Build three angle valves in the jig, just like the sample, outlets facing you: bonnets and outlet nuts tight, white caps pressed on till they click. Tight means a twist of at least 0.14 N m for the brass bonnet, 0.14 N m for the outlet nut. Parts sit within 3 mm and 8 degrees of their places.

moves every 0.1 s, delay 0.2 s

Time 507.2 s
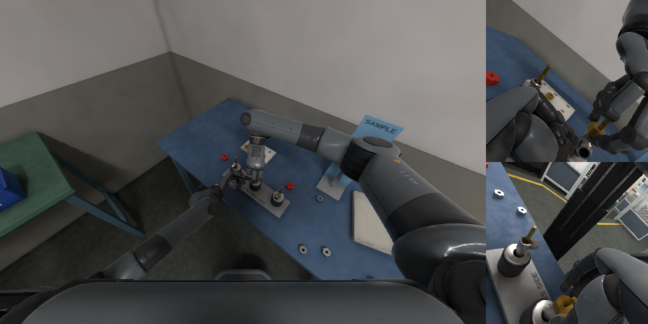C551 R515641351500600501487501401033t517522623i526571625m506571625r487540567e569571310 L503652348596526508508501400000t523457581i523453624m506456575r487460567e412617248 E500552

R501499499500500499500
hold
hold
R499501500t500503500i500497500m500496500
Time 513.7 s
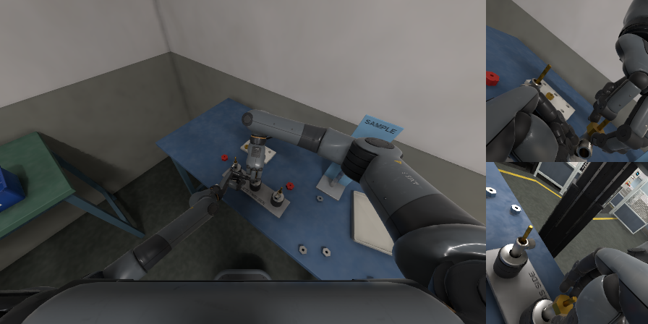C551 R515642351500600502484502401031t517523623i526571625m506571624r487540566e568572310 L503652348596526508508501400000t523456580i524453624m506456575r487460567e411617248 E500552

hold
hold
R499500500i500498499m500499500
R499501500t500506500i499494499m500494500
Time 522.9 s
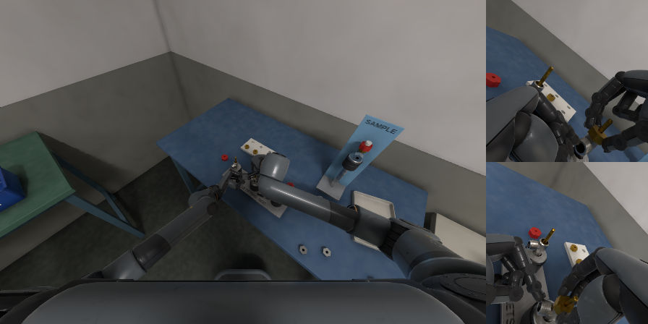C551 R515644351501600501486499599017t513529623i525562625m506562624r486543556e592603273 L502652348596526509509501400000t523456581i524452624m506456575r487460567e411616248 E500552

Rt507519494i499491497
Rt503509498i500496499m500497499
Rt499500500i500499500m500501500 L503501498
Rt499499500i500501500
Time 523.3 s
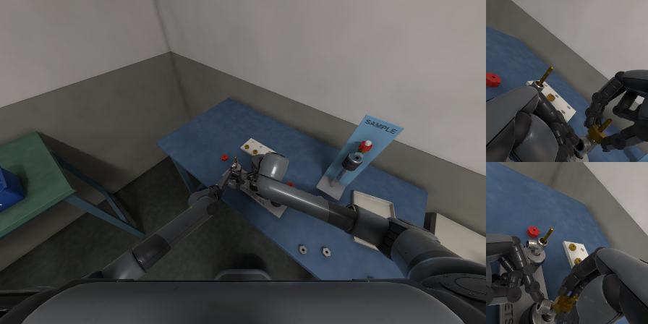C551 R514644351502600501487500599017t514529623i525563625m506562624r486543556e591603274 L502652348596526509509501400000t523456581i524452624m506456575r487460567e411616248 E500552

Rt500499500i500502500m500502500
Rt501499500i500503500m500502500
Rt501498500i500504500m500504500
R500495500t503493500i501510500m500509500r500499504
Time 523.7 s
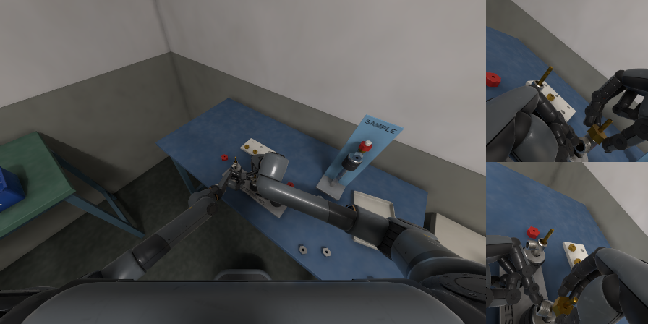C551 R514644351502600501487499599021t512526623i525564625m506563624r486543556e591603274 L502652348596526509509501400000t523457581i523453624m506456575r487460567e411616248 E500552

R500487500t504489500i501511500m500511500r500498506
R501482500t504492500r500497507 L498500499
R501480500t502497500r500499506 L492497499
R501485500t500501500r500500504 L486495499i500499500
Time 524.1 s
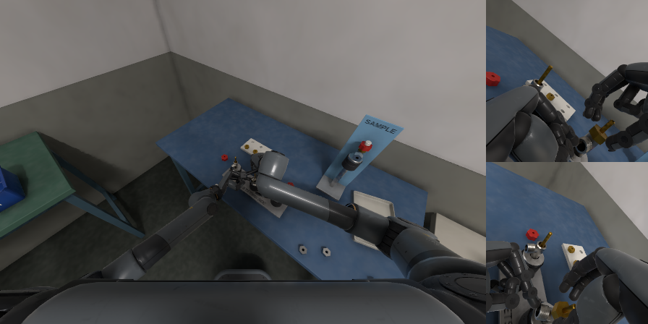C551 R514641351501600501487499599037t515519624i526573625m506572624r487541560e591602274 L502652348596526508508501400000t523457581i523453624m506456575r487460567e411616248 E500552

R500492500r500500503 L483495498
L487497499i500498501
Rr500500501
R500501500 L499500500i500499500
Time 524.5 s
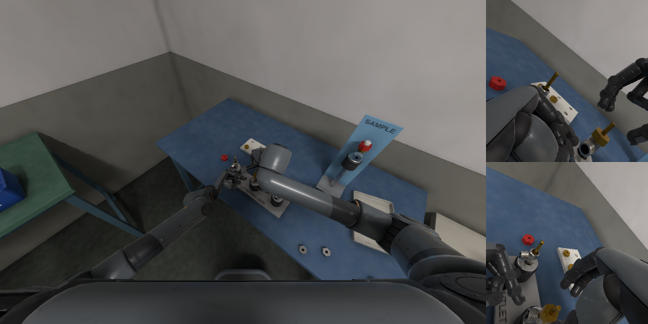C551 R514635351501600501487499599044t517516624i526577625m506576624r487540566e591601276 L497651347596527508508501400000t523457581i523453624m506456575r487460567e405613248 E500552

Li500501500
hold
R500495500 L500499500
R500488502
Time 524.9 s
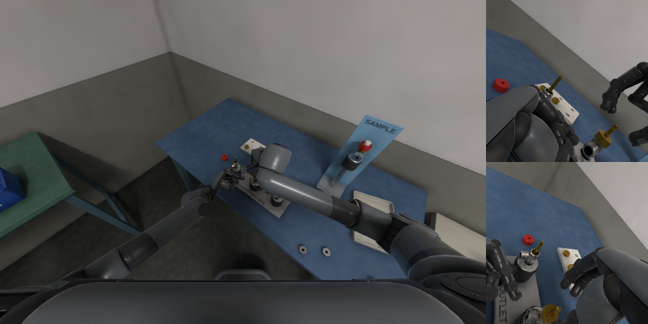C551 R514635351502600501487499599043t517517624i526577625m506576624r487540567e591601276 L495650347596527508508501400000t523456581i524452624m506456575r487460567e403612249 E500552

R501482510500502500500
R503478521500504500500 Li500501500
R505480535499507500500e490489523
R508486548499509500500e486487527
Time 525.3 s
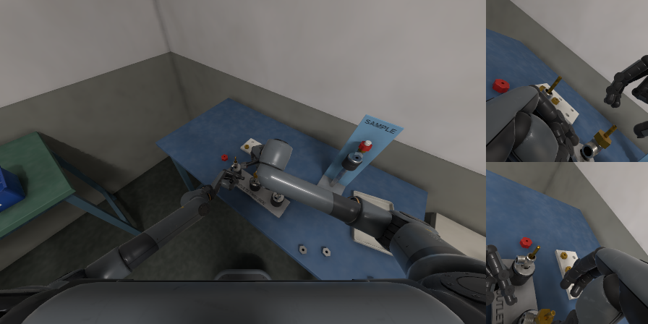C551 R514630353502600501488499599043t517517624i526577625m506576624r487540567e591600278 L496650347596526508508501400000t523456581i524452624m506456575r487460567e403612249 E500552

R508492555500510500500e482488527
R509497557500510500500e478488526
R509507556501510500500e476489523
R508519553501510500500
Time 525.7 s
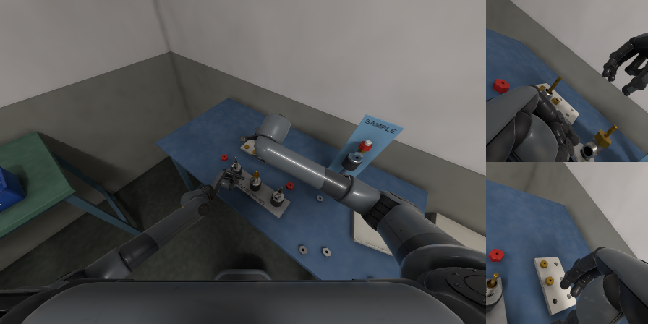C551 R517623372501600500501500600043t517517624i526577625m506576624r487540567e584595289 L496650347596527508508501400000t523456581i524452624m506456575r487460567e403612248 E500552

R507533544501508500500
R505545531501506500500
R504548520501504500500
R503544514502502500500
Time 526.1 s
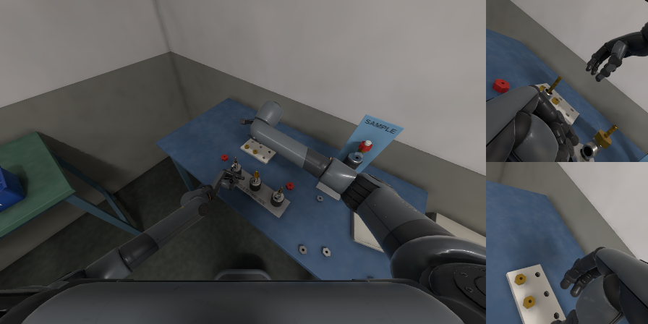C551 R521631394501600499515501599043t517517624i526577625m506576624r487540567e573591298 L496650347596527508508501400000t523456581i524453624m506456575r487460567e404612248 E500552

R501536508502501500500
R501527504501501500500
R500517501
R500507500
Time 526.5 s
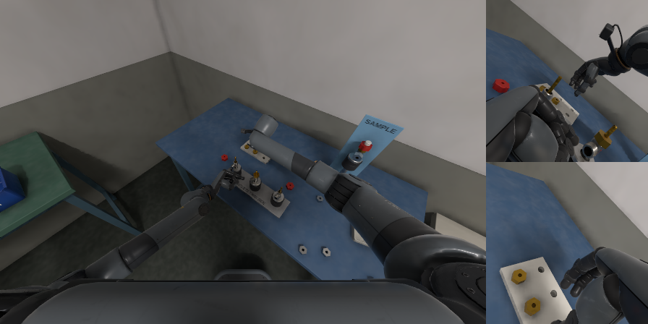C551 R523649402501600499519500598043t517517624i526577625m506576624r487540567e564593299 L496650347596527508508501400000t523456581i524453624m506456575r487460567e403612248 E500552

hold
hold
R499501500
R495507502
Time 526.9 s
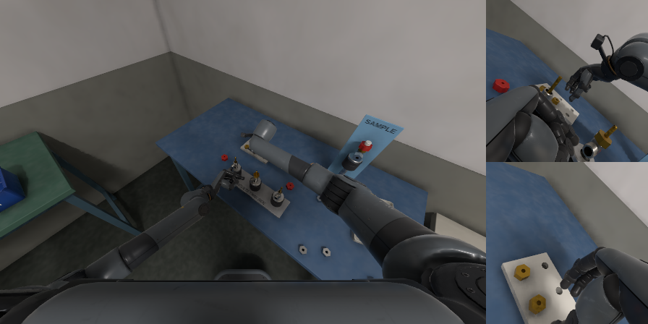C551 R523653402501600500520500598043t517517624i526577625m506576624r487540567e562594299 L496650347596526508508501400000t523456581i524453624m506456575r487460567e403612249 E500552

R490513504
R488519505
R489522504501500500500
R493520502
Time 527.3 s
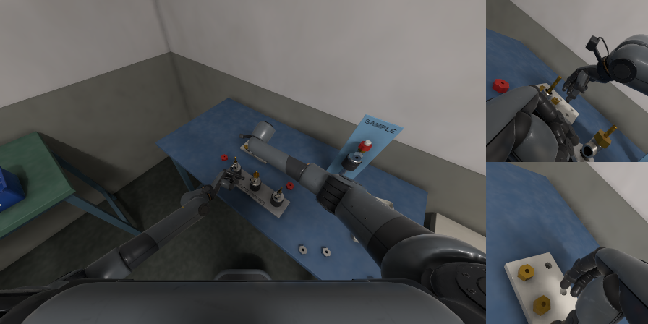C551 R521656403501600500520500598043t517517624i526577625m506576624r487540567e558594300 L496650347596527508508501400000t523456581i524453624m506456575r487460567e403612249 E500552

R497515501
R500508500
hold
hold
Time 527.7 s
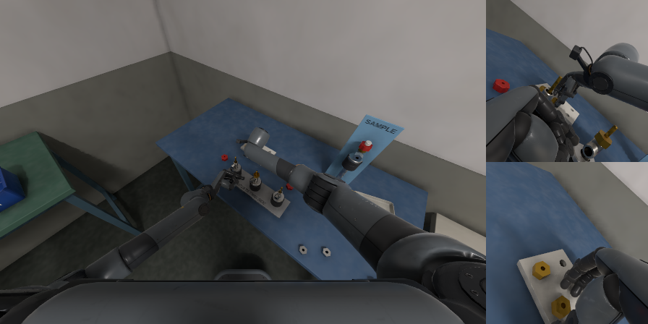C551 R518665404501600501520499598043t517517624i526577625m506576624r487540567e550593300 L496650347596526508508501400000t523456581i524453624m506456575r487460567e404612248 E500552

hold
R500501500t500506500i499493500m500495500
Rt500511500i499488500m500489500
R500501500t500512500i499486499m500488500
Rt500511500i499487499m500488500
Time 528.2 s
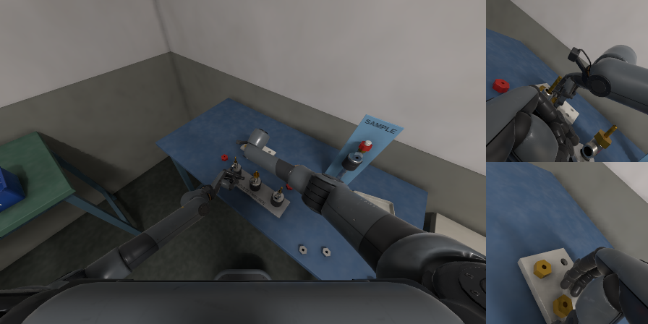C551 R518665404501600501520499598041t517518624i526576625m506575624r487540567e549593300 L496650347596526508508501400000t523456581i524453624m506456575r487460567e403612249 E500552

Rt500509500i499493500m500495500
R500502500t501500500i500499500m500500499
Rt501510497i500495498m500496498r500500499
Rt502519493i499490496m500491496r500500497
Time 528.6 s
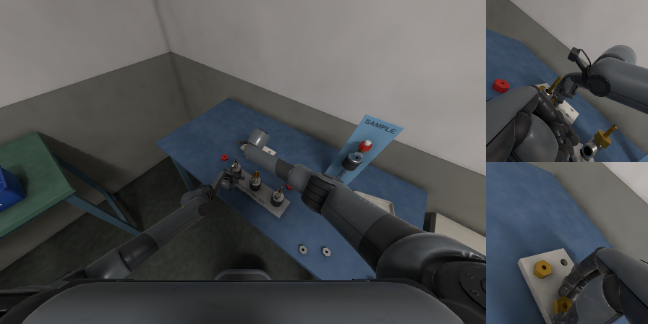C551 R518665405501600501520499598020t516527624i525564625m506564625r487540567e549593300 L496650347596526508508501400000t523456581i524453624m506456575r487460567e403612249 E500552

Rt503525491i499487495m500488495
Ri499487495r500500497
Rt503525491i499485495m500487495r500500497
Rr500500497
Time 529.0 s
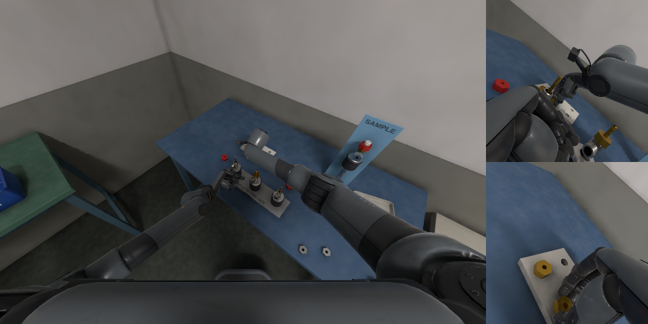C551 R518665405501600501520499598018t516529623i525563625m506563624r487540564e549593300 L496650347596526508508501400000t523456581i524453624m506456575r487460567e403612249 E500552

R500500500r500500497 L500499498
R500493500 L501495490
R500483499500499500500t503522493i499486496m500489496r500501497e515498502 L501489479
R502471495500495500500t503517495i499489497m500492497e528498501 L504480469501500500500
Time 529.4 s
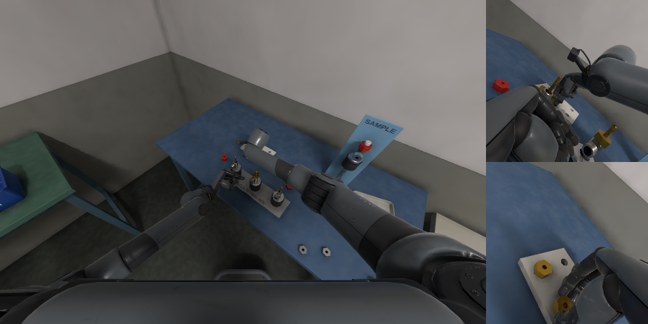C551 R518665404501600501520499598017t516529623i525563625m506562624r487540561e549593300 L496650347596527508508501400000t523456581i524453624m506456575r487460567e403612248 E500552

R503461490500490500500r500501498e538499498 L511477464502500500500
R505452485500483500500t504519494i499488496m500491496r500501498 L527488472502500500500
R506447482500477500500t504522493i499487495m500490495 L542503483502500500500
R508449478499472500500t504524492i499485495m500489495r500501499 L544515489500500500500
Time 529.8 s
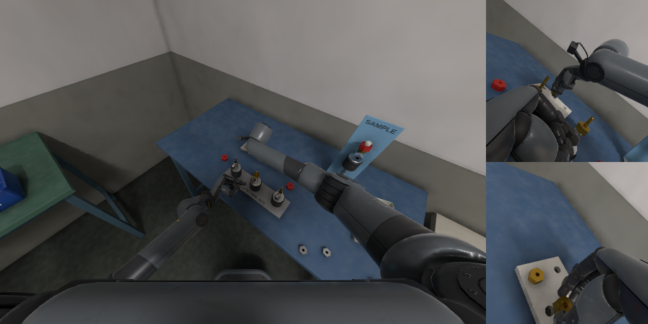C551 R518654402501600501512499599017t516529623i525563625m506562625r487541558e561593300 L498643335596527509508502400000t523456581i524453624m506456575r487460567e409615231 E500552

R509454474499467500500t504525491m500488495 L538521491497500500500
R509463469499462500500i499485495r500501500 L528517494
R509471465499458499500 L520510497
R509480464499457500500 L511505499
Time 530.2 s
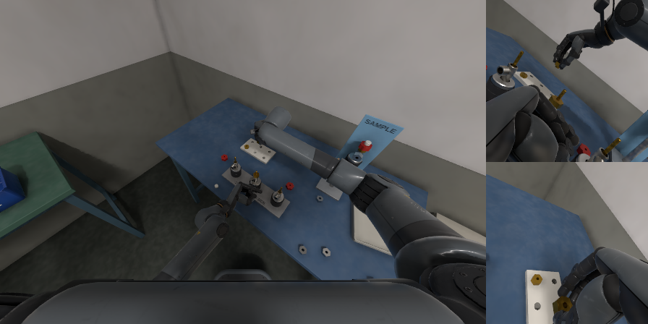C551 R520633393501600501472499596017t516529623i525563625m506562624r486542556e581589296 L514648328596527509509502400000t523456581i524453624m506456575r487460567e426620224 E500552

R510487465499456500500
R510492465499456500500
R510494464499456500500
R510497464499455500500
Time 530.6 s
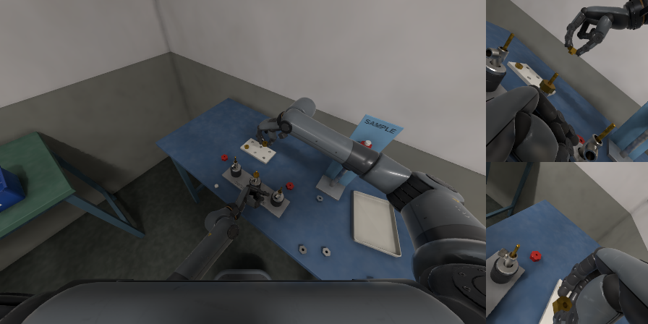C551 R525624377502600501420501560017t516529623i525563625m506562624r486543556e596581291 L520651328596527508508501400000t523456581i524453624m506456575r487460567e431621225 E500552

R510498464499455500500
R510499464498456500500
R510499464498456500500
R510499464499456500500
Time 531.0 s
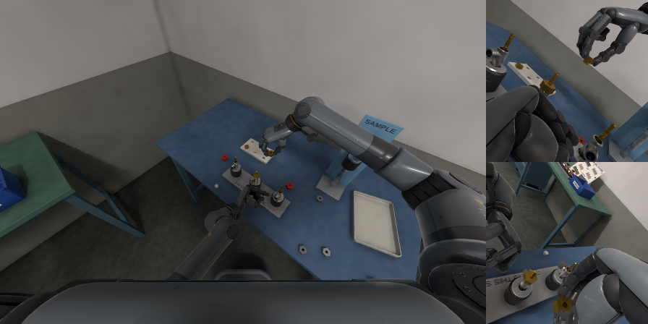C551 R529622361502600502400502497017t516529623i525563625m506562624r486543556e600577290 L520651328596527508509501400000t523456581i524453624m506456575r487460567e431621225 E500552

R510498464499455500500
R510498464499456499500
R509499466499457499500e498493505
R508503470498463499500e501486506
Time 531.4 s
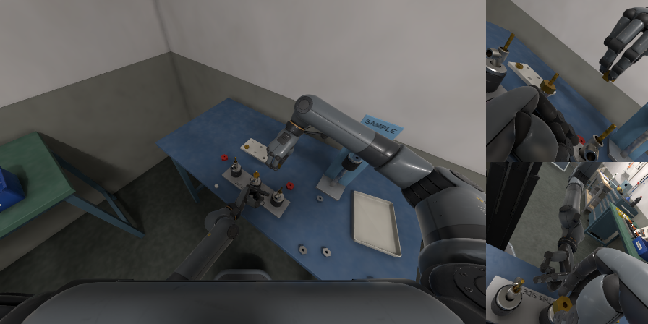C551 R533622345501600502423502436017t516529623i525563625m506562624r486543556e599576291 L520651328596527508509501400000t523456581i524453624m506456575r487460567e431621224 E500552

R507508476498471499500e502483506
R504514486499483500500e501488505
R501517496e499497502
R501512500t504522493i499486495m500490496
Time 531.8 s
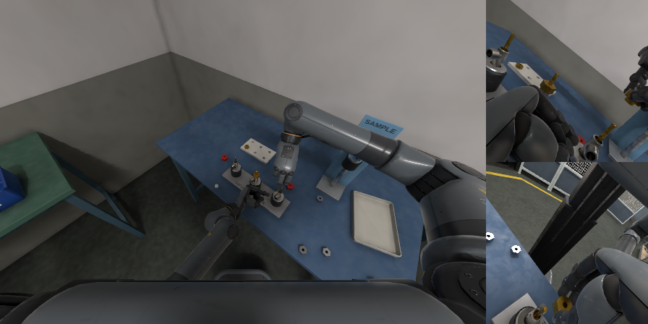C551 R537624332502600501468502405017t516529623i525563625m506562624r486543556e600571293 L520651328596527508509501400000t523456581i524453624m506456575r487460567e431621225 E500552

R500505500t504517495i499488496m500492497
hold
hold
R499502500499500499500
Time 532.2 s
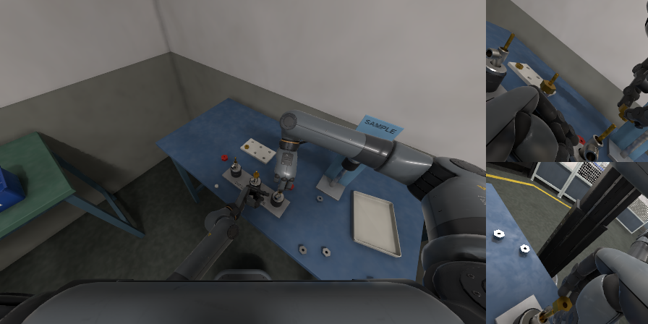C551 R537629331501600501473501404017t516529623i525563625m506562624r486543556e600571293 L520651328596527508509501400000t523456581i524453624m506456575r487460567e431621225 E500552

R499505500498500498500t502518495
R500506501
R500506501
R500506499
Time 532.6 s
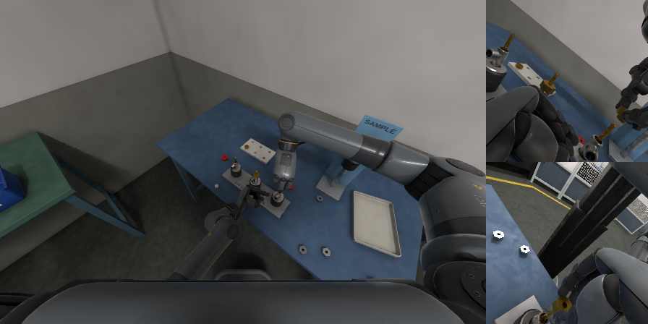C551 R537630331503600499473500404017t517528624i525563625m506562624r486543556e599571294 L520651328596527508509501400000t523456581i524453624m506456575r487460567e431621225 E500552

R500506499
R500504500
R500502500
hold
